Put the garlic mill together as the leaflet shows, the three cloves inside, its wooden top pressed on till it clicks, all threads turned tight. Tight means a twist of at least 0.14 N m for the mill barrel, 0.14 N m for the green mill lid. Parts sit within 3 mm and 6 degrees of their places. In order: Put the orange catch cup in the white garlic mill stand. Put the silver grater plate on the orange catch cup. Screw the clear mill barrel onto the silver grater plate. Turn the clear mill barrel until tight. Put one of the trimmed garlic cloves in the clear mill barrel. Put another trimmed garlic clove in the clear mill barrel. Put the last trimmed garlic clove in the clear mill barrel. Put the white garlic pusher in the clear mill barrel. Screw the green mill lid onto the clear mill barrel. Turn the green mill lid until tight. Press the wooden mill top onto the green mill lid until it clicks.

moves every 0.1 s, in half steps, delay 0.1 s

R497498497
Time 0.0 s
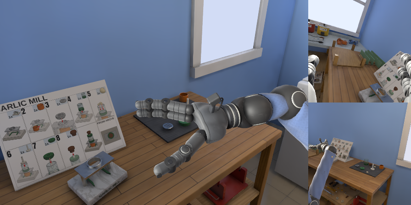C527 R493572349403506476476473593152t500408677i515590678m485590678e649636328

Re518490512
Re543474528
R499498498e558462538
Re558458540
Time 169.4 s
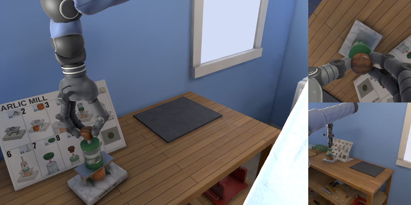C527 R442591384500600500403500525030t500475675i515526677m485527677e540473422

R499502498
R501506498
R501508498
R501508498t500521492i500483495m500483495
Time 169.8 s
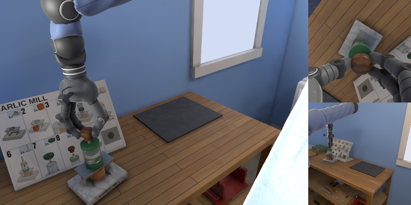C527 R442592384500600500403500525030t500475675i515526677m485527677e540474422

Rt500507498i500494499m500494499
Rt500499500i500501500m500501500
Rt500498500i500502500m500502500
Rt500497500i500503500m500503500
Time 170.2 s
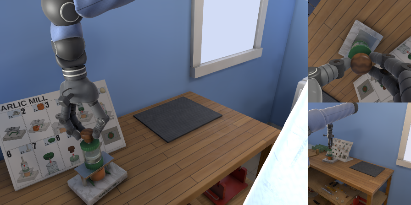C527 R443592384500600500403500525035t500472676i515529678m485530678e540474422

R499500498t500496500i500504500m500504500
Rt500487500i500511500m500512500
Rm500509500
Rt500492500i500507500
Rt500497501
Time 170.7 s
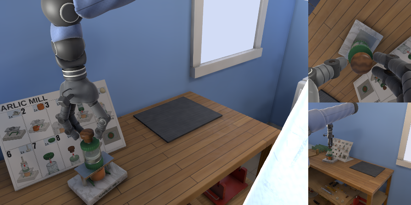C527 R442593384500600500403500525057t500460676i515539678m485539678e539474422

R501494498t500496501i500504500m500504500
R501474498t500487500i500512500m500512500
R501454498501500502500t500485500i500516500m500516500e512470497
R509442495504500507500
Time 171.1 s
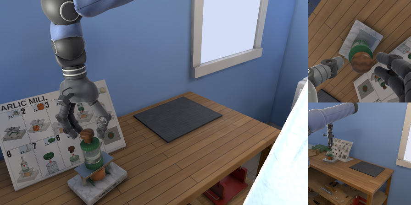C527 R442590384500600500403500525071t500452677i515545678m485546678e541471422

R518442491507500517500m500507500
R536446486513500532500
R549452483516500545500t500499500
R560456478519500555500
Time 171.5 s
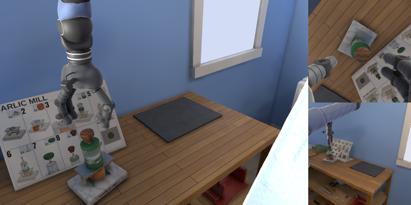C527 R448577382478597509406477524089t500444677i515555678m485555678e556464429

R560460476519500557500e601484545
R555468475518500553500
R546476477516500545500
R534484480514500536500
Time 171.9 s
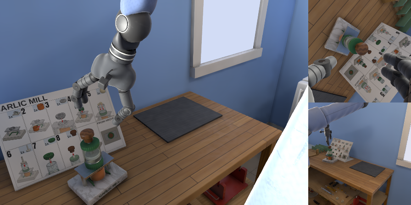C527 R459570378447582520420443519089t500443677i515555678m485555678e572461436

R525490487509500527500
R512496492506500515500
R503498495
hold
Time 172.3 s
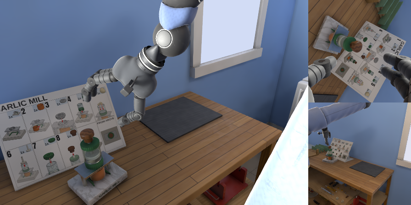C527 R463568377434571525431430515089t500443677i515555678m485555678e574462437

R499498496500500500500
hold
hold
hold
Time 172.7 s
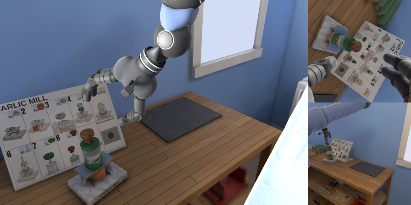C527 R463568377434571525431430515089t500443677i515555678m485555678e575462437

hold
hold
hold
hold
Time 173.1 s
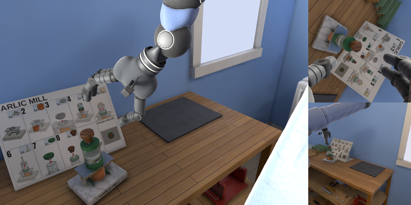C527 R463568377434571525431430515089t500443677i515555678m485555678e575462437

hold
hold
hold
hold
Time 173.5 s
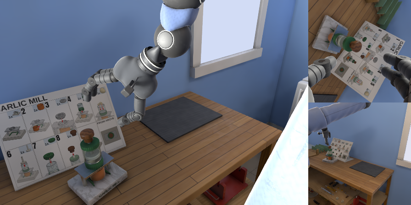C527 R463568377434571525431430515089t500443677i515555678m485555678e575462437

done
